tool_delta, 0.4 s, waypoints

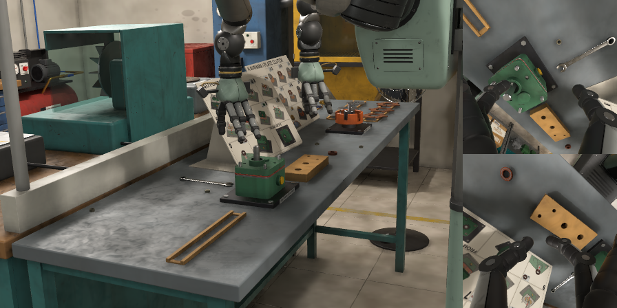R 226 340 1822, 0 100 -1, 24 -1 -97, 17, tips 0 -19 145, 23 102 129, 0 16 147, -23 102 130. L -12 344 1550, -1 100 0, -45 0 89, 92, tips 0 58 145, 23 -103 129, 0 -51 146, -23 -101 131. Base. Camera 511, -1 25 97, 100 4 0

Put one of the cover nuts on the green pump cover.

R500500500500500500501t500499500i500500500m500501500r500499500 L543536535500500557471t500487499i500501500m500518486r500498499 B500500500
